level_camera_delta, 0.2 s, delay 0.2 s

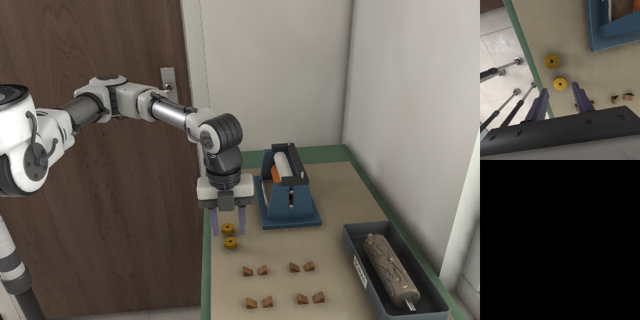R -50 518 650, 1 100 0, 100 -1 5, 45. Base. Camera 583, -2 48 88, 100 5 0

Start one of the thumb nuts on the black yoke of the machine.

R500531500500502500498 B500500500
